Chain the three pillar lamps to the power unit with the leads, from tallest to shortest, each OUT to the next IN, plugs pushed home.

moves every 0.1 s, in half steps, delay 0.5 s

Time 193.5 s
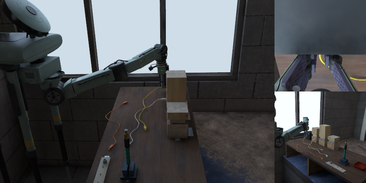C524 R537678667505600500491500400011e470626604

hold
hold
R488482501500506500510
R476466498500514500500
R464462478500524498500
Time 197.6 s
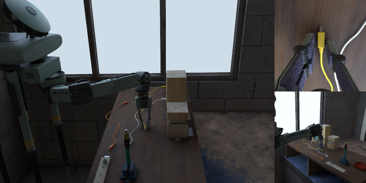C524 R504687560503596474400501492016e436618515

R503458514500466500500
R504464524500464500500e496484504
R506470532500464500500e503486508
R507476538500464500500e509492511
R509482542500462500500e513498511
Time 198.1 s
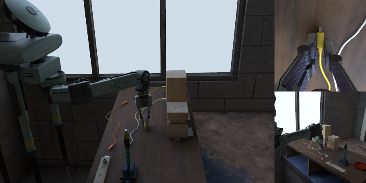C524 R504684560503597474401500487011e435617515

R509488544500464500500e515500511
R511492545500464500500e517502513
R513494545500464500500
R513494543500464500500
R515498545500464500500
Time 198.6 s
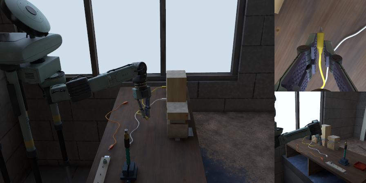C524 R505674567512597477411500455011e435614516

R517502543500464500500
R519504543500464500500
R521504541502464500500e519508515
R525506538502462500500
R528510534500464498500
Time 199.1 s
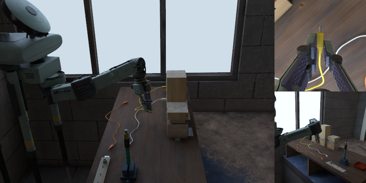C524 R508672579519596482431500428011e440615520

R532514530500464498500
R536516524500464500500
R533514512500468500500
R526512504500476500500
R516506501500486498500
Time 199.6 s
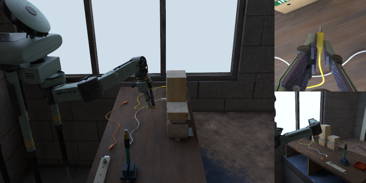C524 R514673590524597490460500409011e446618524

hold
R500500500
Re498492500
hold
hold
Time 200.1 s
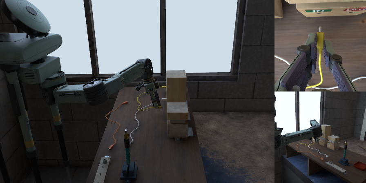C524 R522677595526597497489500401011e450624526

R510500499500498502500
R518500497
R518500497500498502500
R514500497
R512500499500500498500
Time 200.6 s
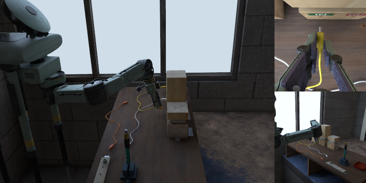C524 R523677595527596497491500400011e450623526

R514500499
R514500499
R518500499500500498500
R522500499500500496500
R524500498500500494500
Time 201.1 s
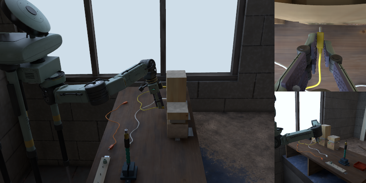C524 R526677595525597498492500400011e452624528

R522500499
hold
hold
R522502497
R524502496501500492500
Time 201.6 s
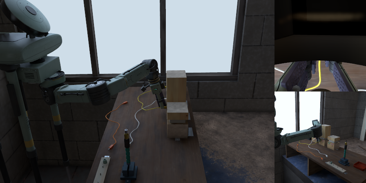C524 R529677594526597498492500400011e453625529

hold
hold
R512500499500502496500
R502500500500502500510e496492498
R500500500502500500506
hold
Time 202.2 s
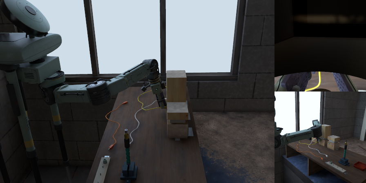C524 R530677594526597498493500400011e454625529

hold
hold
R498500500
R498500500500500498483
R498500500
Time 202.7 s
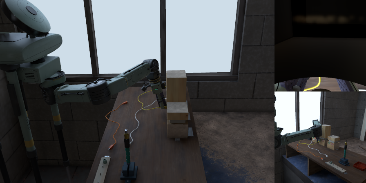C524 R530677594525597498493500400017e453624529

hold
hold
hold
hold
hold
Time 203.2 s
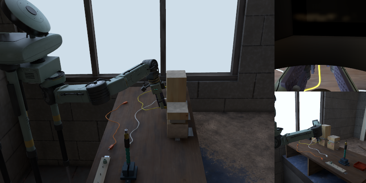C524 R529677594526597498493500400012e453624529

hold
R502500500
R506500500
R512500499500500498500
R518500499500500494500
R520500499
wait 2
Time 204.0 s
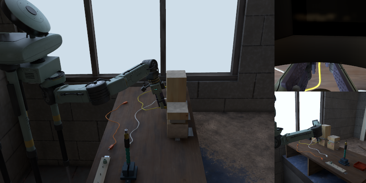C524 R529677594526597498493500400011e453624529

R520500497
R522500497
R524500496499502492500
hold
hold
R512500499502502496500
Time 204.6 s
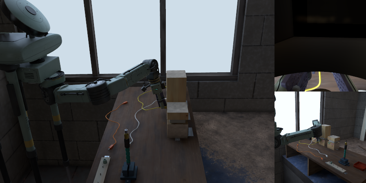C524 R530677594526597498493500400011e453625529

R502500500502500498510
R500500500500500500506
hold
hold
hold
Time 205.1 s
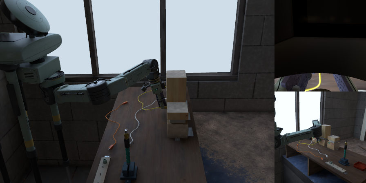C524 R530677594526597497493499400011e453625530

R500500500
R498500500
R498500500502500498483
hold
R500500498500500500500
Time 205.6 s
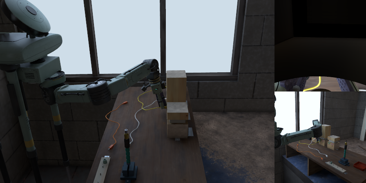C524 R530677594525597498493499400017e454625529

R500500500
hold
hold
hold
hold
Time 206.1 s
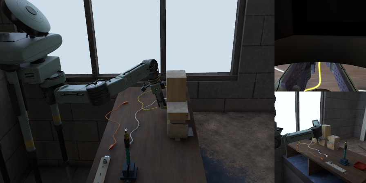C524 R529677594526596498492500400012e453625529

R504500500
R508500499500500498500
R514500499500500496500
R520502497500500494500
R522502497
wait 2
